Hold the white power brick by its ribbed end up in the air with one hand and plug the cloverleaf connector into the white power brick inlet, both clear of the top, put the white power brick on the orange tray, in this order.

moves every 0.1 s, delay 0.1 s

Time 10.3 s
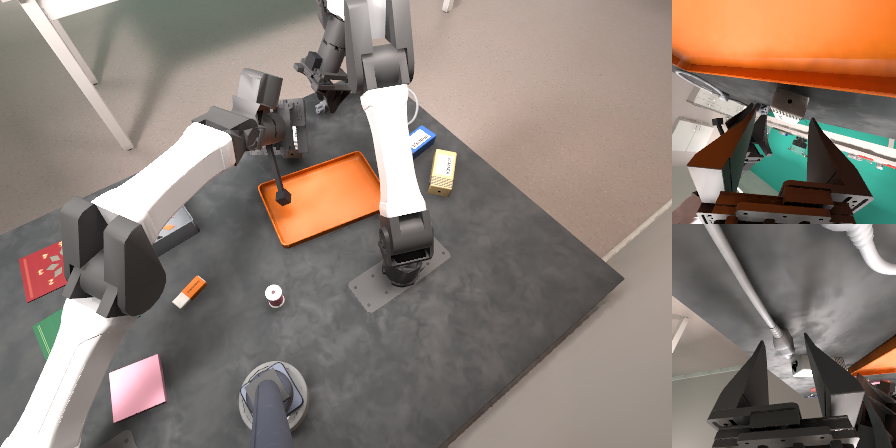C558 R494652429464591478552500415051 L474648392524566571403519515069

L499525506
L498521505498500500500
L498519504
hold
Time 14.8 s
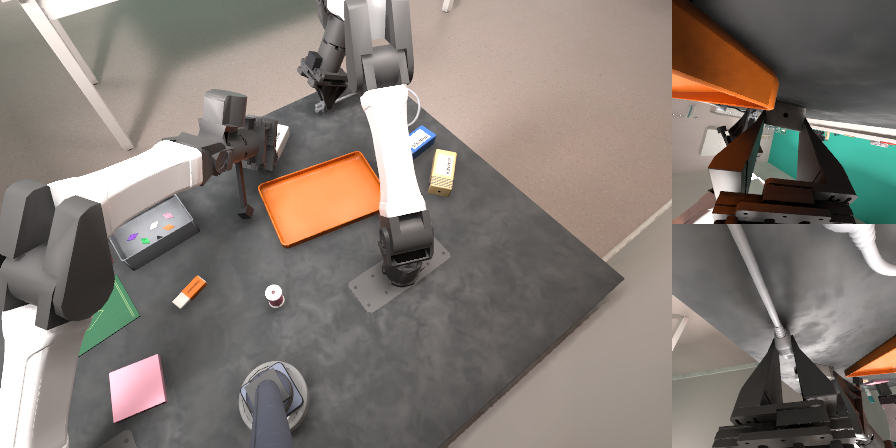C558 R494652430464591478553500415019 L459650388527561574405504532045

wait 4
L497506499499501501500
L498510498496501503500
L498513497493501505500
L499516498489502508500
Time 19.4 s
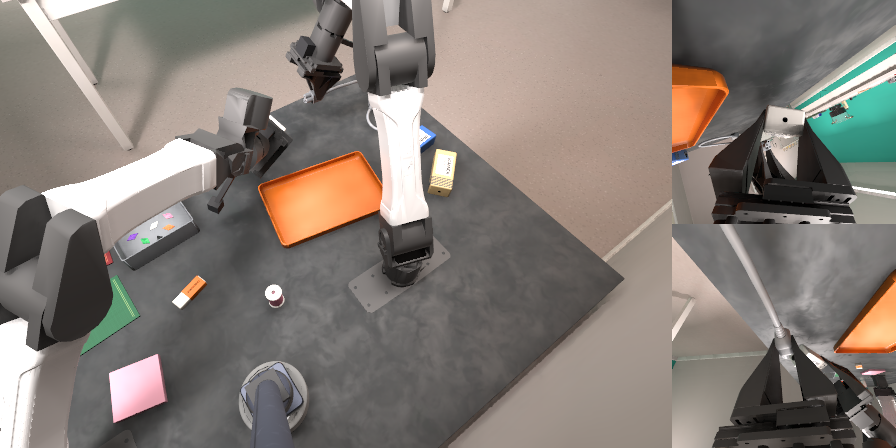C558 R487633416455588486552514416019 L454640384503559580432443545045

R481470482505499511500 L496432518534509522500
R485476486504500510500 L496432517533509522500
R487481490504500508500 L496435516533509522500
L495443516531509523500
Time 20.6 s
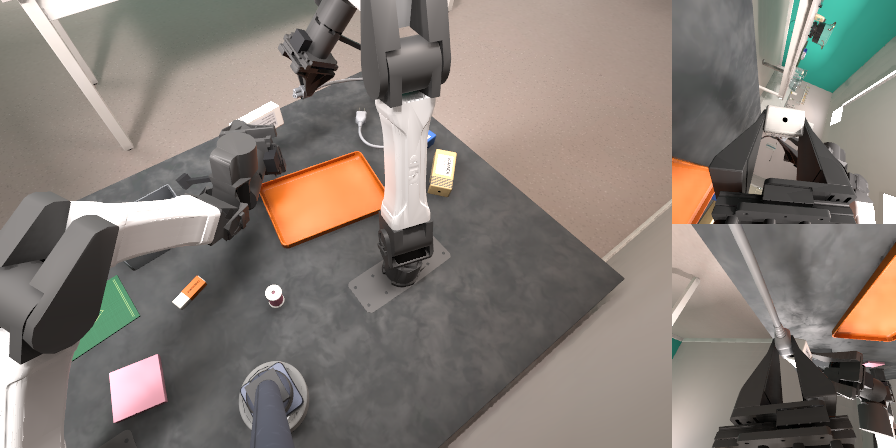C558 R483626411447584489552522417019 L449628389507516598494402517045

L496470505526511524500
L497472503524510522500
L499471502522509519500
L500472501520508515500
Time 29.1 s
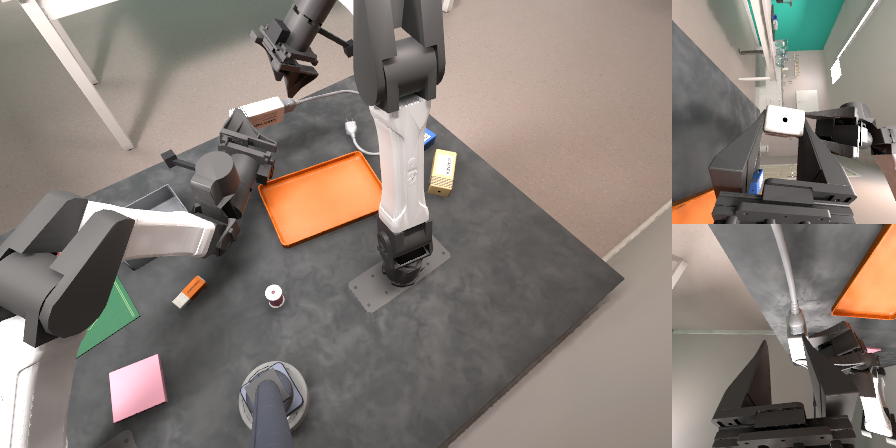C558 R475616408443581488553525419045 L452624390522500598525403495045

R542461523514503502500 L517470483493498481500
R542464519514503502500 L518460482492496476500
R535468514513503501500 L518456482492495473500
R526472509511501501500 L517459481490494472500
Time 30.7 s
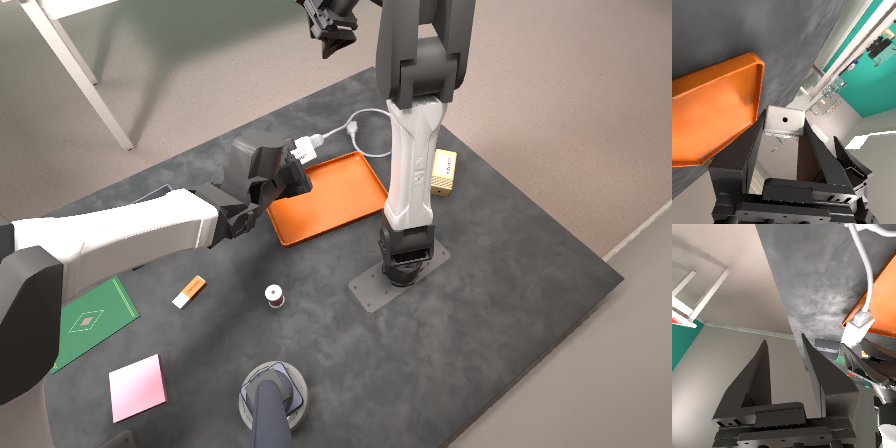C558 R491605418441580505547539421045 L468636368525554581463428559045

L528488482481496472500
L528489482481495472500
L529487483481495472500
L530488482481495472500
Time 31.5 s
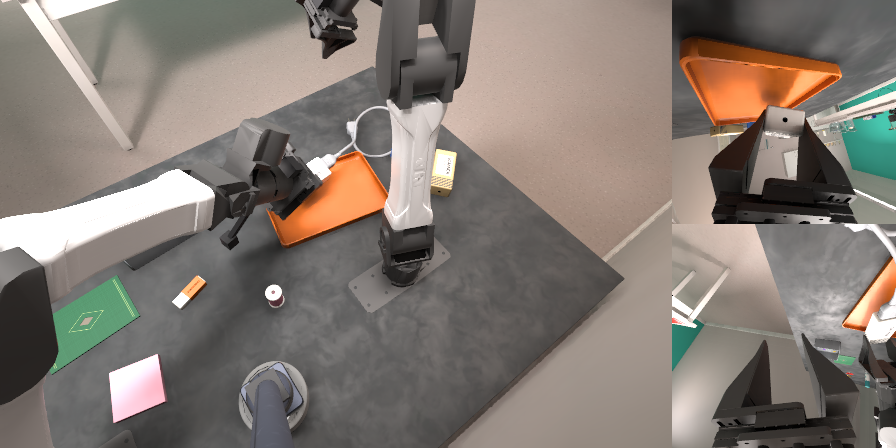C558 R491605418441580505547539421045 L476642355540571558437474574045

L527502486485497476500
L524505492489499481500
L519507496
L515508499497501489500
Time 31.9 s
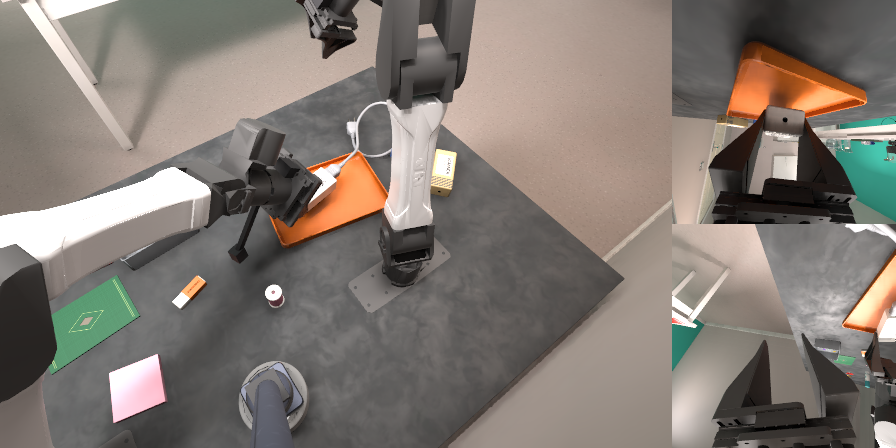C558 R491605418441580505547539421045 L480644351548572550432495573045

L513506502
hold
hold
hold
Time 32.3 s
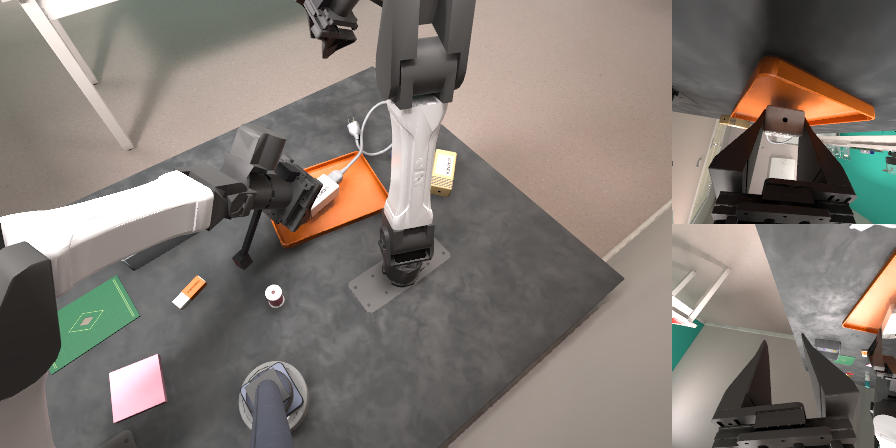C558 R491605418441580505547539421045 L481647349550572547431500573045

hold
hold
L507498510503501496500
L505500512
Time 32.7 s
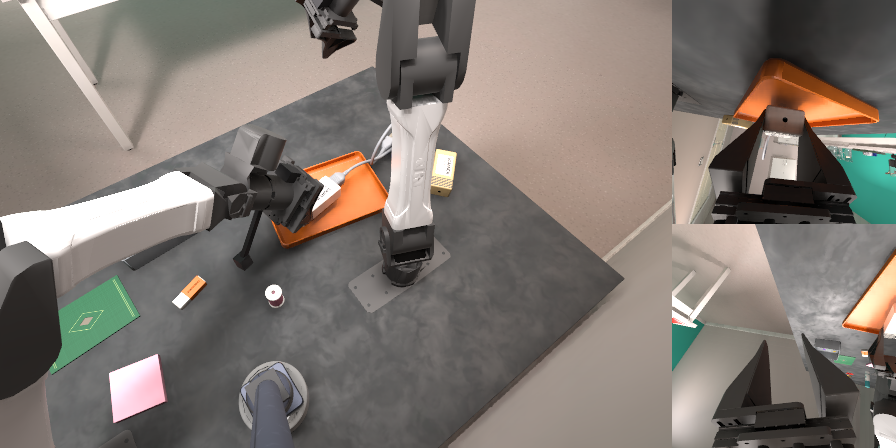C558 R491605418441580505547539421045 L481647349551572546432501573045

L505504513504501497500
L504506515
L504507516
L504508515
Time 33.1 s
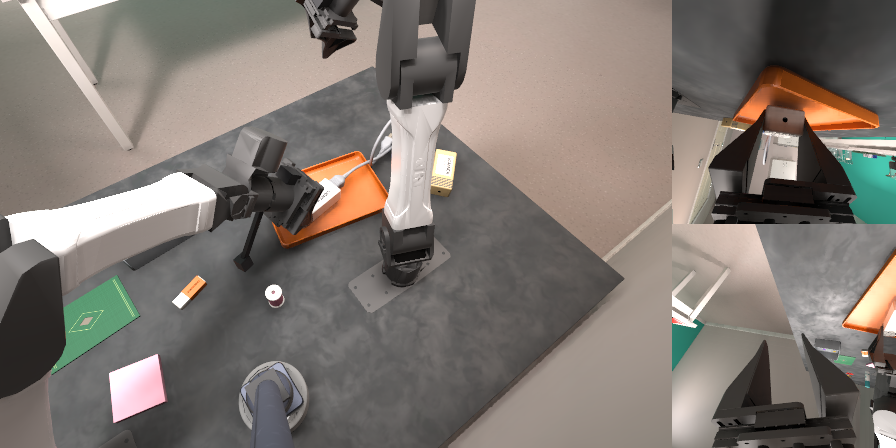C558 R491605418441580505547539421045 L481649349551573546432502573045

L504509514
L503510512
L503509510
L502509509
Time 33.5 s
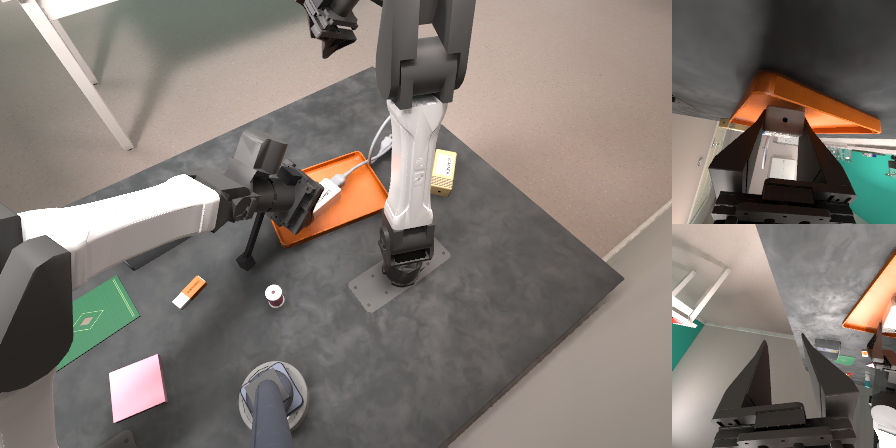C558 R491605418441580505547539421045 L481651350551572547432501573045

hold
hold
hold
hold
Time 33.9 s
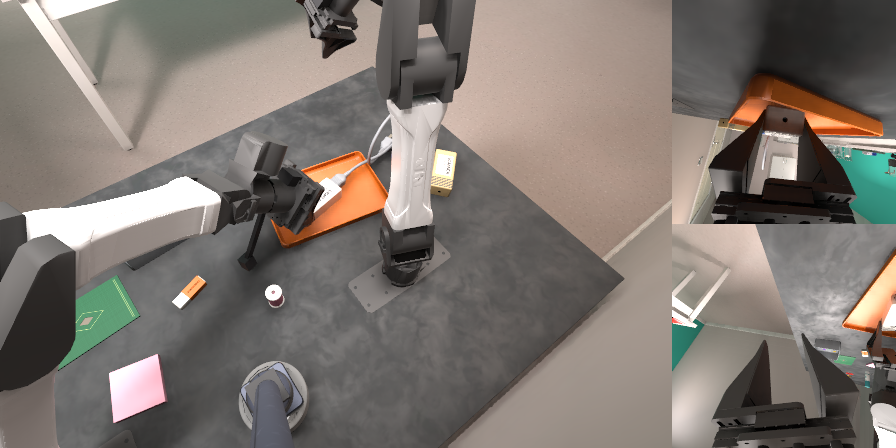C558 R491605418441580505547539421045 L482651351552571547432501573045

L501506506502501499523
hold
hold
hold
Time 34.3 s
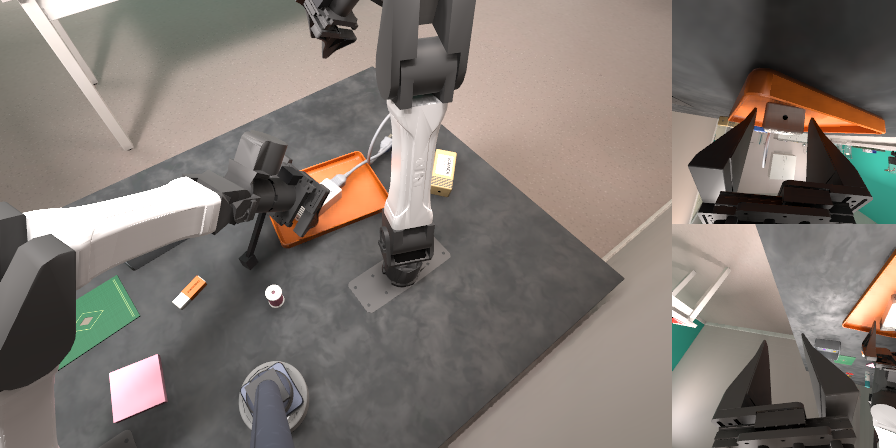C558 R491605418441580505547539421045 L482651352553570549432500573068

L500502502500502499500
L500490502501502498500
L500477500
L499463498502502498500
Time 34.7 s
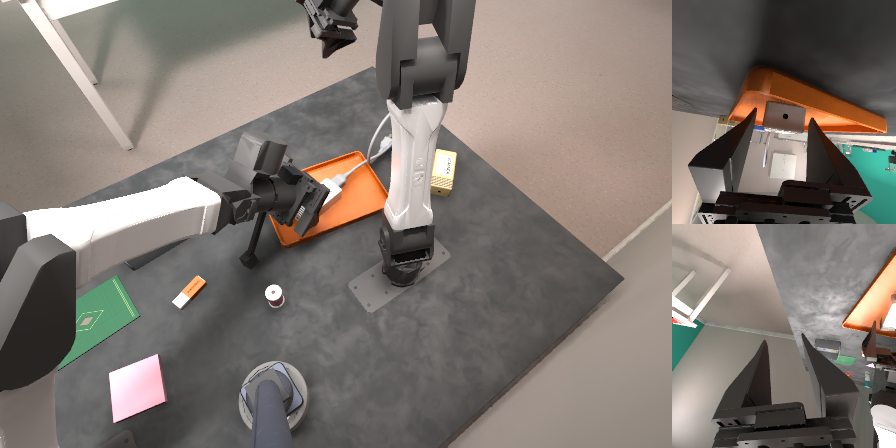C558 R491605418441580505547539421045 L482650352553569549432501573068

L496449494502502498500
L494432491
L493420487
L491416483505502496500
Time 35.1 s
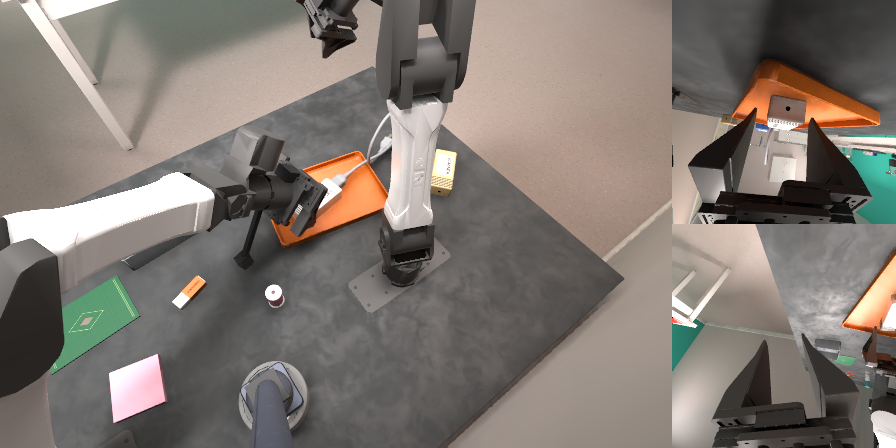C558 R491605418441580505547539421045 L481642349553570547432501573068

L490426480
L491444480
L493463483
L495478488
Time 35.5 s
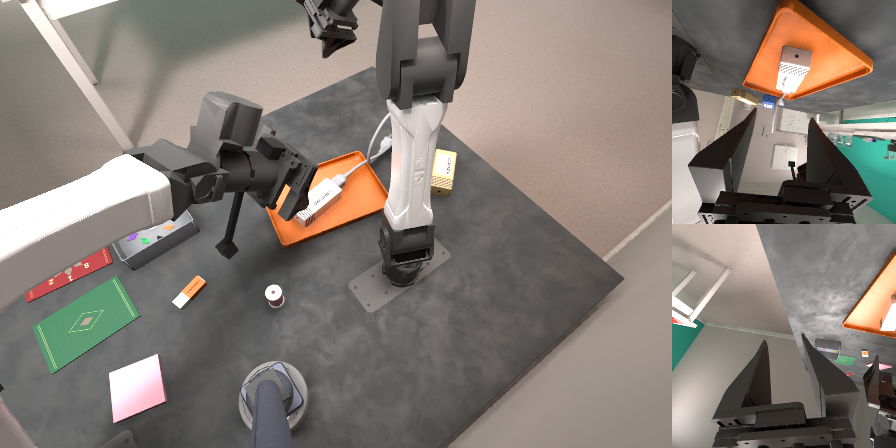C558 R491605418441580505547539421045 L479625346555566551432500574068

hold
hold
hold
hold
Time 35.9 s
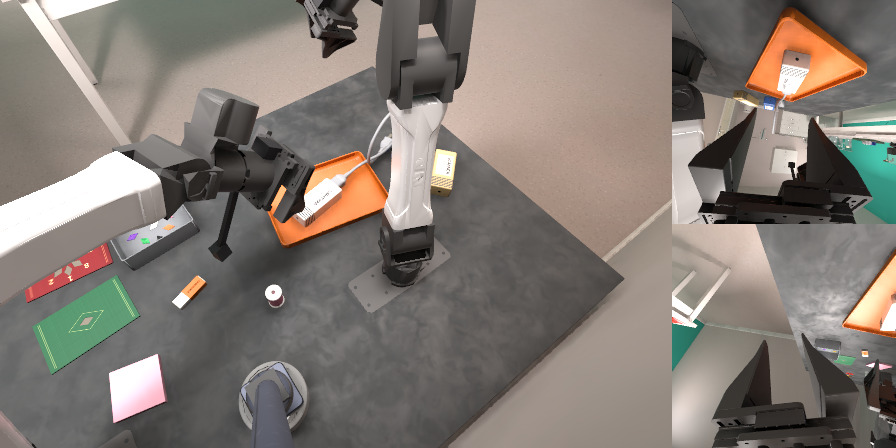C558 R491605418441580505547539421045 L477626344554569548432501574068

hold
hold
hold
hold
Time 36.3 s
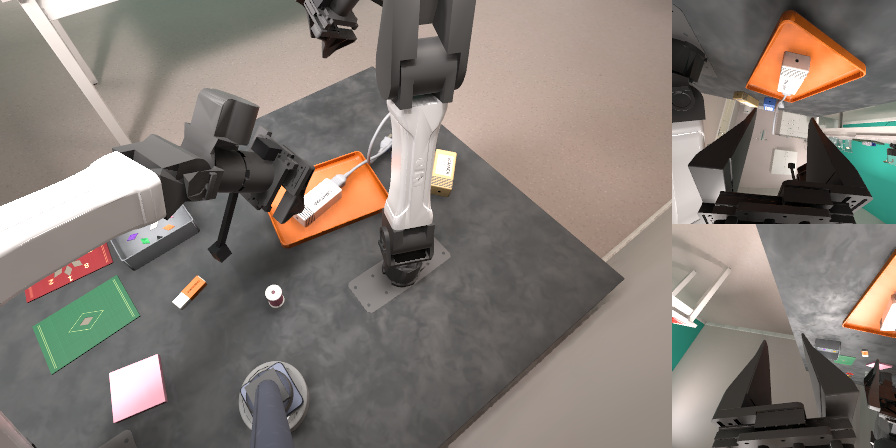C558 R491605418441580505547539421045 L477626344554569548432501574068

hold
hold
hold
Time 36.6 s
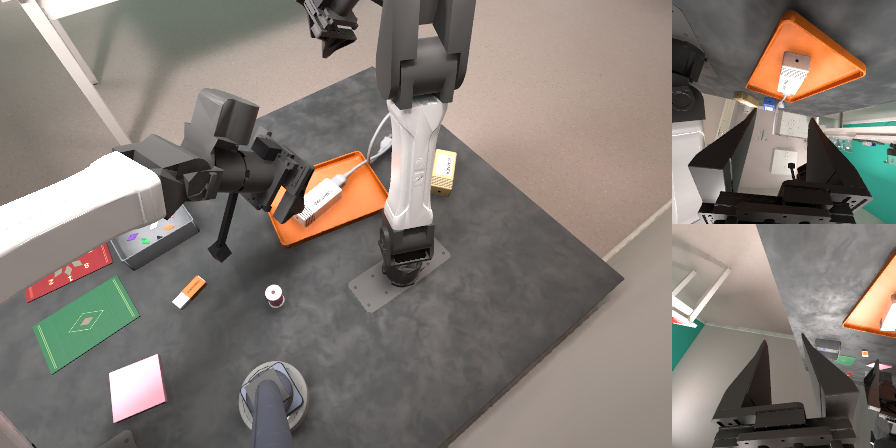C558 R491605418441580505547539421045 L477626344554569548432501574068

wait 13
R502488498
done
